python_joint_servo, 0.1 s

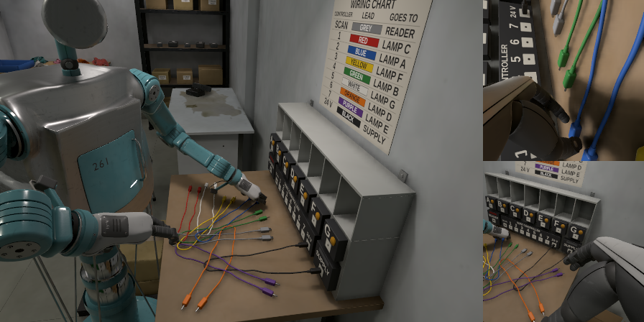R joints 69 83 -64 129 111 -46 10, 362 -199 295, -24 46 -85, 82 57 8, 96, tips 15 -12 123, 21 106 124, 4 106 125. L joints -9 40 -13 111 -13 -51 7, 420 411 18, 24 63 -74, -93 36 0, 14, tips 15 -26 124, 16 -67 125, 6 -43 74. Torso joints 357. Base. Camera 683 -537 692, -30 84 -46, 93 36 3
right.servo_j([1.203, 1.443, -1.125, 2.246, 1.940, -0.796, 0.179])
right.gripper.move(0.096)
right.move_thumb(0.015, -0.012, 0.123)
right.move_index(0.021, 0.106, 0.124)
right.move_middle(0.004, 0.106, 0.125)
left.servo_j([-0.165, 0.707, -0.231, 1.939, -0.225, -0.882, 0.130])
left.gripper.move(0.014)
left.move_thumb(0.015, -0.026, 0.124)
left.move_index(0.016, -0.067, 0.125)
left.move_middle(0.006, -0.043, 0.074)
torso.move(0.357)
base.move(0.000, 0.000, 0.000)

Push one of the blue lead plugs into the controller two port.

left.servo_j([-0.166, 0.702, -0.233, 1.928, -0.232, -0.870, 0.132])
left.move_index(0.016, -0.068, 0.125)
left.move_middle(0.006, -0.043, 0.073)
